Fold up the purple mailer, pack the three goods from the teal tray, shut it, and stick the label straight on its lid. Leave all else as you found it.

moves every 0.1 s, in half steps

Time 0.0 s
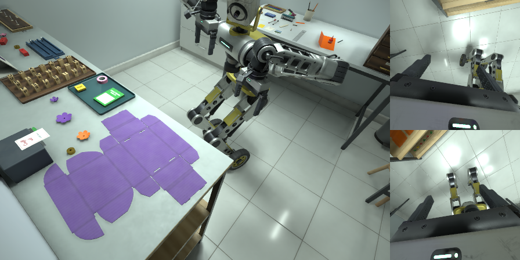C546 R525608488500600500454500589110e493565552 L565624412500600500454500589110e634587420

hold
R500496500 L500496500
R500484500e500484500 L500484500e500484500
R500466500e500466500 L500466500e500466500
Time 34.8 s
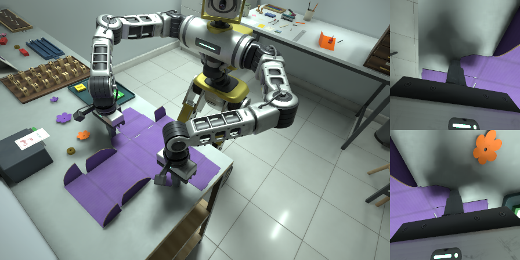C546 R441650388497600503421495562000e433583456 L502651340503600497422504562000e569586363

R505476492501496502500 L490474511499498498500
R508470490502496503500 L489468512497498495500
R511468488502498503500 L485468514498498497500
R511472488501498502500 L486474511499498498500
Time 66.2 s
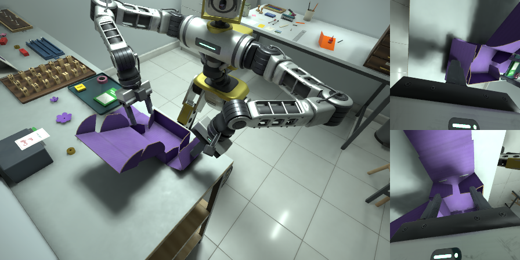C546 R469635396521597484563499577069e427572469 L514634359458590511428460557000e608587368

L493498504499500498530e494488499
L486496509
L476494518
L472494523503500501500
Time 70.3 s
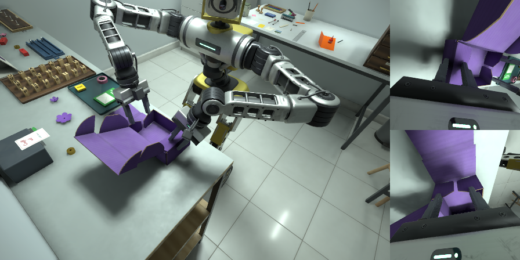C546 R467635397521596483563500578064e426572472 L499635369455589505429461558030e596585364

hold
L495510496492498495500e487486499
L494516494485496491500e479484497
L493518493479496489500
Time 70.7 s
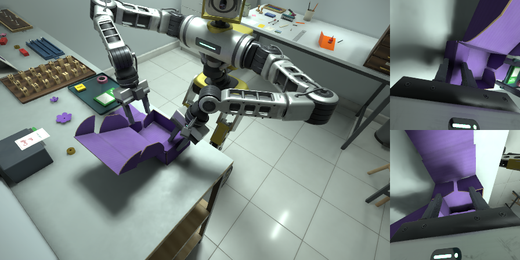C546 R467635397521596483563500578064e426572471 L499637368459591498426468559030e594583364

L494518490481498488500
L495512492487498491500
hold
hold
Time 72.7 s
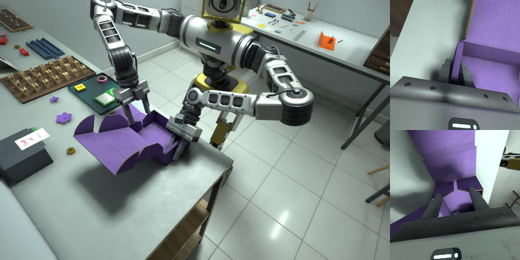C546 R467635397521596483563500577064e426572471 L497646363465577446423509563023e578584362

hold
hold
hold
R501504502
R501506502 L499504498
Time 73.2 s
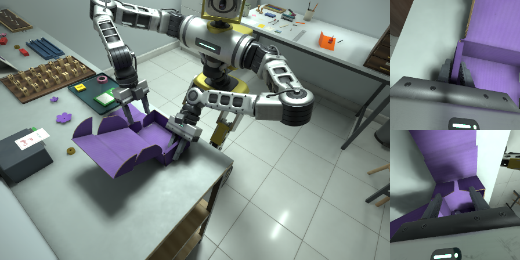C546 R466635396521596482564501577065e426572472 L497646363465577446423509563022e578583362

R502512503504498500500 L498510497
R502522506508498497500 L498514497497500499500
R502524506 L498516497
L498516497497498499500
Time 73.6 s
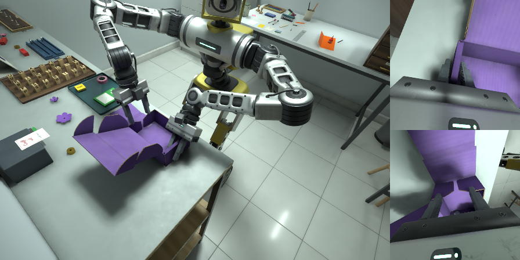C546 R467635397522596483563499578064e426573471 L497646363465576445423510563023e578584362

R500524504
hold
L498516497499500498497
L498510497
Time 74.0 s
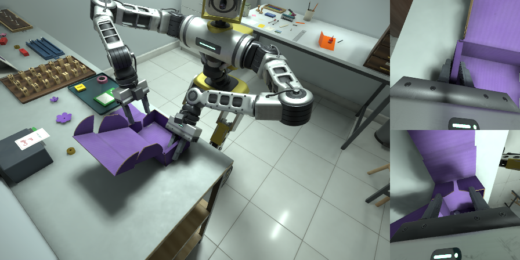C546 R467635397522596483563499578064e426573471 L497647363465577446423510563020e578584362

L500504496497498499497
L501502494
L500500496494498499497
L500500496
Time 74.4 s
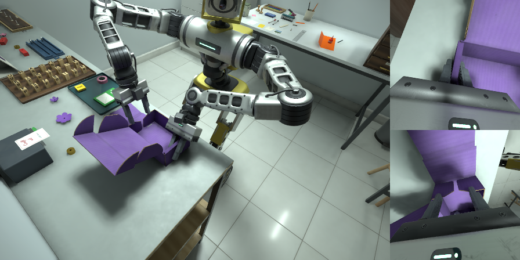C546 R467635397522596483563499578064e426573471 L497646362467576445423511562016e577583362

R499524506506500501500 L498502497497500499497
L498508497496500498500
L498514497496500498497
L499520498497500495500
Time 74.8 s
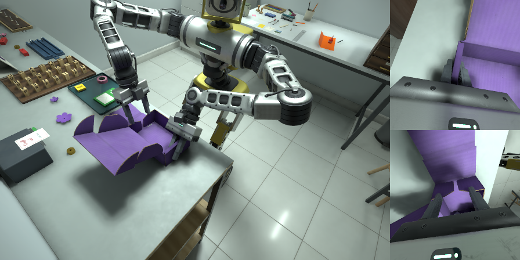C546 R467635397521596483563499578064e426573471 L497646362467576444423513562014e577583362

L501526497497498495500
L501528497497498495500
L501530497496498493500
hold
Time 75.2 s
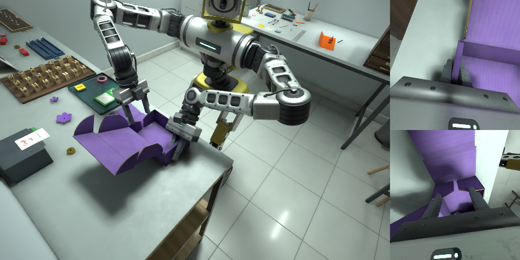C546 R467635397521596483563499577064e426573471 L497647362468576443423515563015e576583362

hold
L501528494495498496510
L501530494494498494507
hold
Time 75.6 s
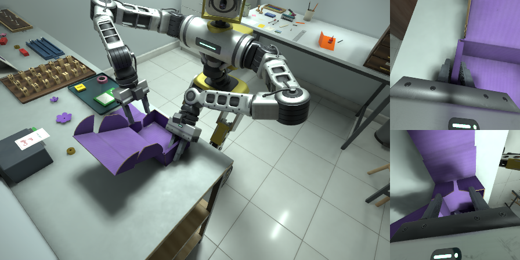C546 R467635397522596483563499577064e426573471 L498647362470576443424517563022e576583362

hold
hold
hold
hold
R500520504506498501497 L496520498500498507497
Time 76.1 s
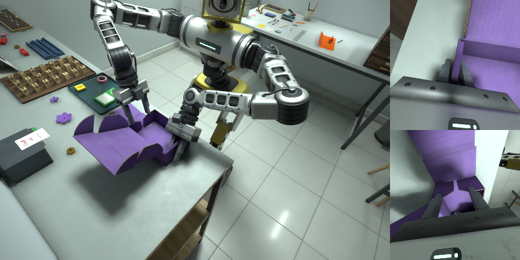C546 R467635397521596483563499577064e426573471 L498647362470576443424517563022e575583363

R500514504 L494516499505498511500
R500500504504500500497 L494512499508498516497
R498480504504500500497 L494508499509498518500
R489444509503496501500 L496508498504498514497
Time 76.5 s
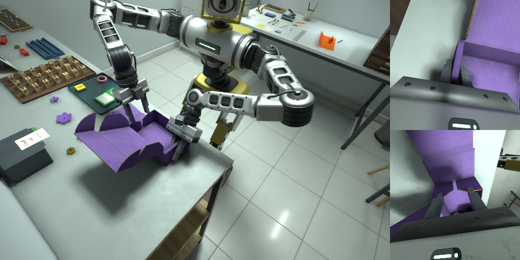C546 R466633398521597485563498578058e426572471 L497647363464578449422506563017e580584362

R479418516498488504497
R468434525492466510500 L498510497497500502497
R462464529489444516497 L501510497498500501500
R459488528486434519500e485500540 L499512498498500501497
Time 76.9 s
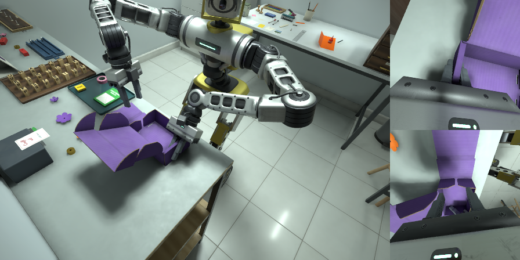C546 R461621402519597485549504587052e424568478 L496647363462577448422504562012e581585362

R460502527484432520497
R463508528484432520500
R465510527485432521497
R464510525485432521500
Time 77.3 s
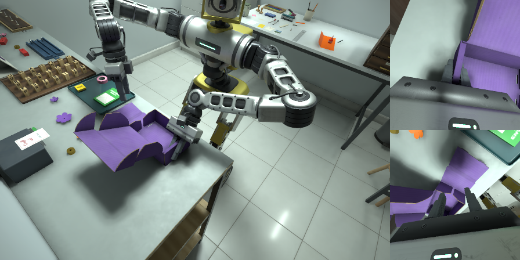C546 R453620408513597481500519598046e421570487 L496647363462577448422503562012e581585362

R464508525484432520497 L501512497
R464510525484432520500e489514550 L502512496
R463516528483434518497 L506512494
R460530530481438515500 L508512490
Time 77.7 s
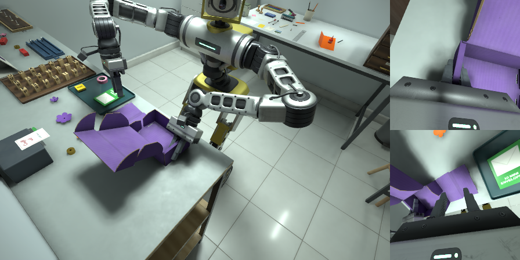C546 R446622413510596475450527582040e418574497 L497647363462577448422503563012e581585362

R458550531478446507497 L508512490498500501497
R461572532480468494500 L510512489
R467578526481488486497 L510512489
R481554515488498489500
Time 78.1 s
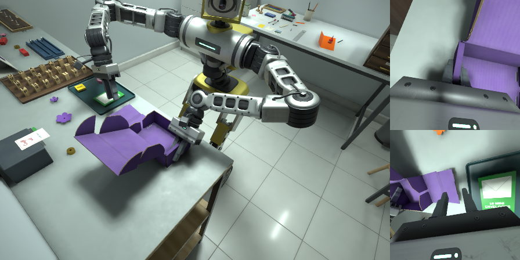C546 R436636421520591463428539557034e417585512 L498647361462577449422503562011e583585362

R493520504497500495496
hold
L504512495
hold
hold
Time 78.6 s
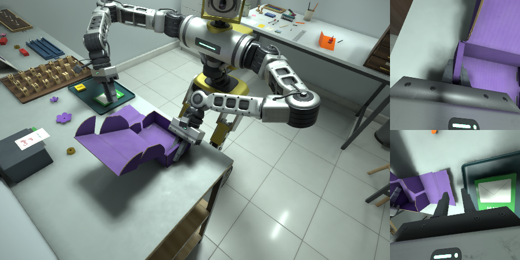C546 R435638421522590461429542557030e417587514 L498647361462577449422503562011e583585362

hold
hold
R501500497
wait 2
R499502498
hold
R499506498501500502470
R497526495506502510500
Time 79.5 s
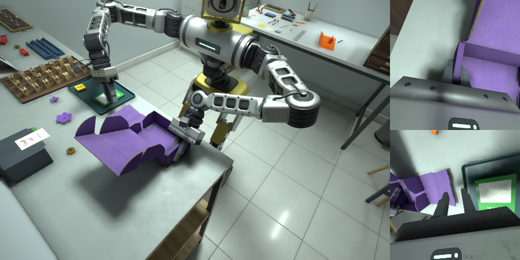C546 R435639421522590462429541557030e417587514 L498647361462577449422503562011e583585362

R495550492513502518500
R505552485 L504512495
R518540479503500505500e498500463
R523526483
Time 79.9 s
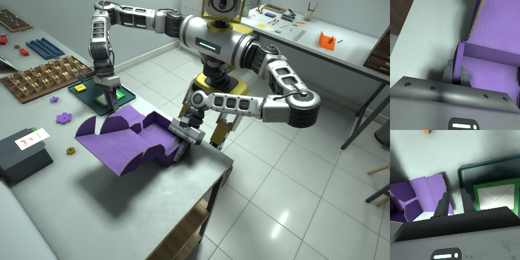C546 R436646418513593466426532559015e416587507 L498647361462577448422503562011e583585362

R523516483501500497500
R521500484491500486500
R526486481482500476500
R532478475484500479500
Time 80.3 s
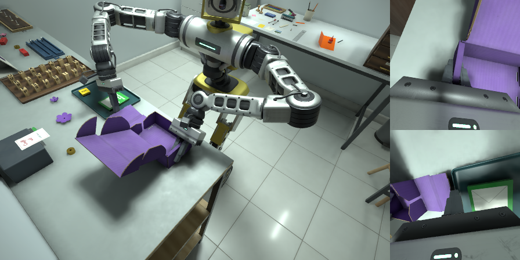C546 R440645416520590461429541557000e416588507 L499647360463577448422504562011e584585362

R536480470490500488500
R535490469494500494500
R532498473497500495500
R525512480
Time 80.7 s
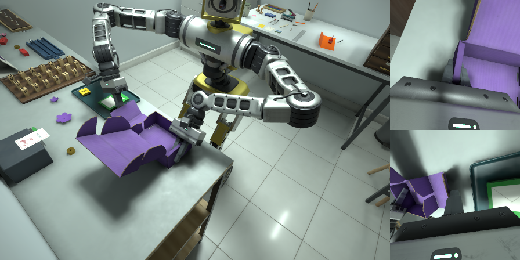C546 R446643410525587457432548555000e416588503 L499647360462577448422504562011e584585362

R518520484
R522496482502500503500
R529470475507498507500
R537456469508498509500
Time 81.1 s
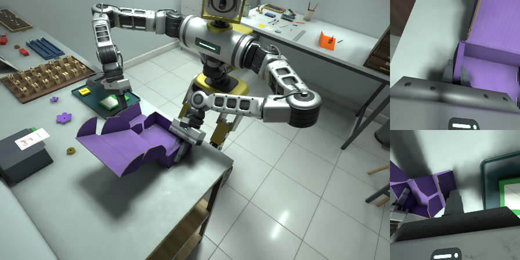C546 R450642407524587458431546556000e416586497 L499647360462577448422504562011e584585362

R531456471505500508500e508466452
R520474480e507474470
hold
hold
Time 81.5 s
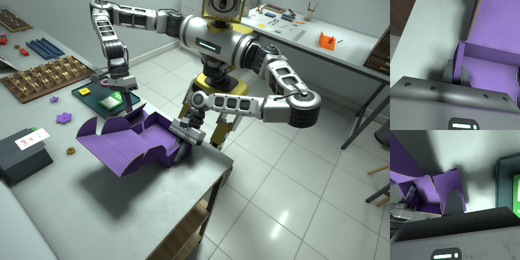C546 R456634403520590461429541557000e418581491 L499647360462577448422504562011e584585362

hold
hold
R490516506
R481534515
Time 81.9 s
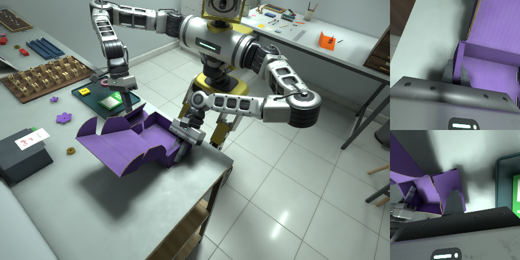C546 R455635403520590461429541557000e417582492 L499647360462577448422504562011e584585362

R477546519503500501500
R478550518504500502500
R484548512505500504500 L497512502501500502500
R490544506504500507500
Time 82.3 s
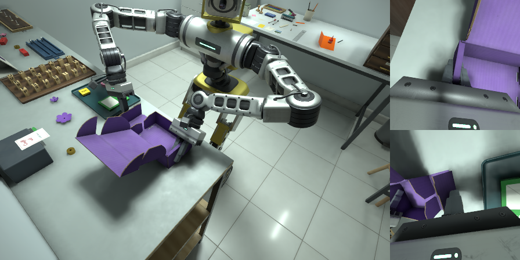C546 R451645407519591463428538558000e417586495 L499647360463577448422504562011e584585362

R499528498503500505500
R504510495
R505490492497500495500
R506476491491500489500
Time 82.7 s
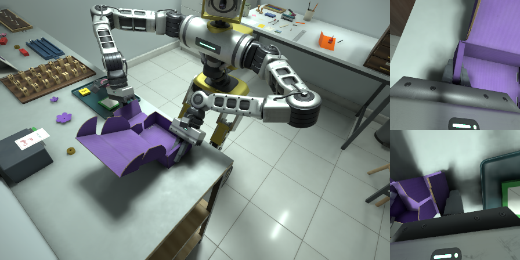C546 R451647407518591463428538558000e417587494 L499647360463577448422504562011e584585362

R510468489489500486500
R516464488490500488500
R520464483
R523466481
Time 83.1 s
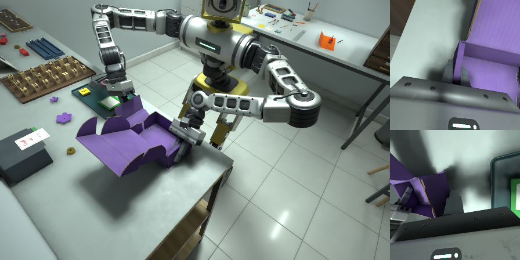C546 R454641405525587458431547555000e417587495 L499647360462577448422504562011e584585362

R526472477
R524478478e506480472
R515488486
hold
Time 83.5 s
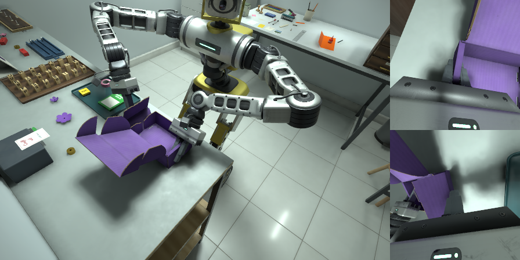C546 R459635401525587458431547555000e418583490 L499647360462577448422504562011e584585362

hold
hold
hold
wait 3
R496500500495500492530
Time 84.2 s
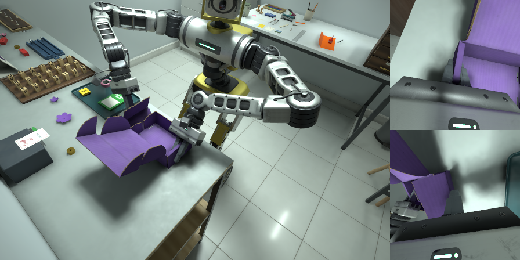C546 R459635400526587457431547555000e418583490 L499647360462577448422504562011e584585362

R496500500489500486500
R507498493489500486500
R520496483492500491500 L498512501
R526496477499500498500
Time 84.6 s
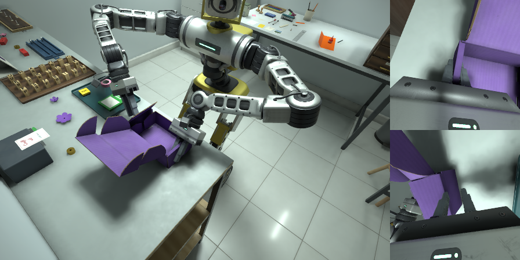C546 R461635399533581452436557552030e417586493 L499647361462577448422504562011e584585362

R524498478503500505500
R522500479506502510500
R519502481509502514500
R519504478507502515500
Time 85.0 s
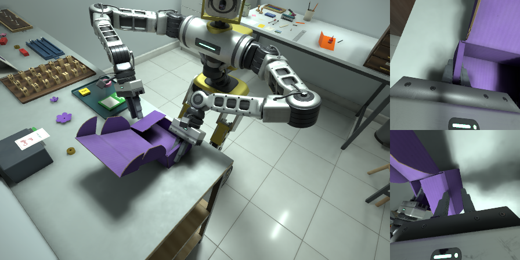C546 R464634396526585455433550555029e419583485 L499647360463577448422504562011e584585362

R522506474507502515500
R519510478504502514500
R511514484503504517500
R501516490505504518500
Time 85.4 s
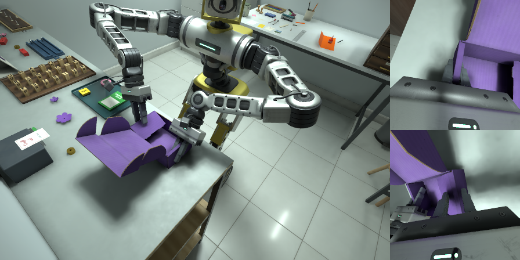C546 R468636391514589457428539558030e422580476 L499647360463577448422504562011e584585362

R496516490506504520500
R493518493507504522500
R493518493507504522500
R494512494504502514500
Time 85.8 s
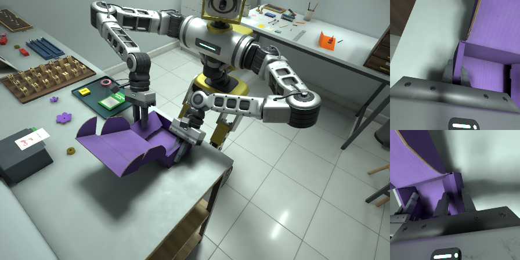C546 R468639390499592461425525561031e426577470 L499647360463577448422504562011e584585362

hold
hold
hold
R491510496500502519496
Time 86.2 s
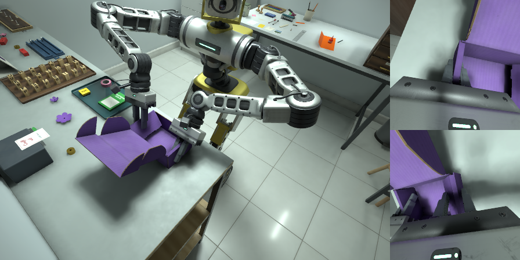C546 R467639390497592461424523561029e426576469 L499647360463577448422504562011e584585362

R483518496497504537500
R482520495494504546496
R481518496490504544500e533482458
R484514494484504538500e525488468
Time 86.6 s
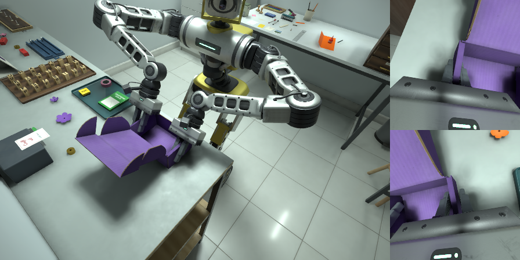C546 R464642389471586457422504562023e432573461 L499647360463577448422504562011e584585362

R486514492480502529500e517498478
R492516495489500516500e509508485
R498518497498500508500e505506490
R499518498504500507500
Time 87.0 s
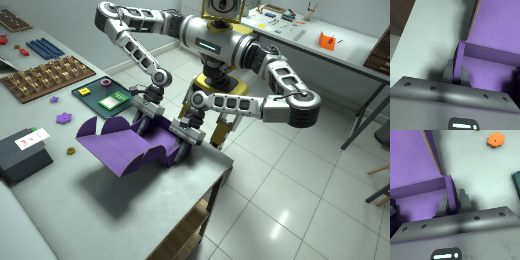C546 R462645388459576450422499563023e435573457 L499647360463577448422504562011e584585362

R499516498507500507500
R499516498510500508500
R499518498508500509500
hold
